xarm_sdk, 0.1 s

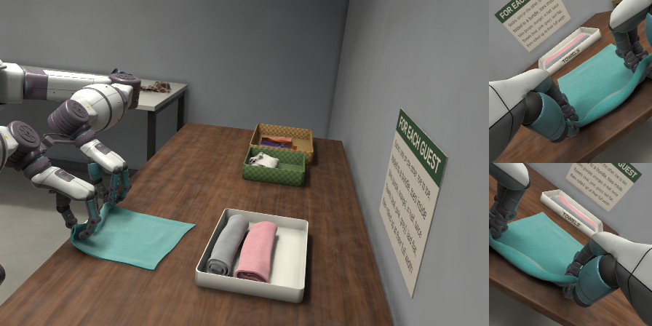R 609 -127 843, 12 -1 -99, 99 4 12, 2, tips 22 47 152, 30 70 154, 6 69 154. L 610 52 847, 12 0 -99, -99 11 -12, 0, tips 21 -43 154, 30 -63 155, 5 -63 154. Base. Camera 1093 -1069 1402, -10 94 -33, 99 14 9
right.set_servo_cartesian([608.6, -126.7, 842.6, 173.1, 0.8, 92.1])
right.set_gripper_position(12)
right.move_thumb(22.5, 47.4, 151.9)
right.move_index(30.1, 70.2, 154.1)
right.move_middle(5.6, 68.9, 153.7)
left.set_servo_cartesian([610.3, 51.7, 846.9, -173.3, 0.6, -96.6])
left.set_gripper_position(0)
left.move_thumb(21.2, -43.3, 154.2)
left.move_index(29.5, -63.3, 155.1)
left.move_middle(5.3, -62.9, 153.8)
base.move(0.0, 0.0, 0.0)

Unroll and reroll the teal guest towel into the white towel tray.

right.set_servo_cartesian([615.8, -128.2, 845.2, 177.2, 0.4, 92.1])
right.set_gripper_position(0)
right.move_thumb(22.4, 55.9, 149.3)
right.move_index(29.7, 62.7, 151.4)
right.move_middle(6.0, 66.9, 152.6)
left.set_servo_cartesian([621.1, 50.6, 851.6, -177.5, 0.3, -96.6])
left.move_thumb(22.4, -60.7, 148.3)
left.move_index(29.0, -52.4, 151.2)
left.move_middle(5.7, -59.6, 152.2)
base.move(0.1, -0.1, 0.0)
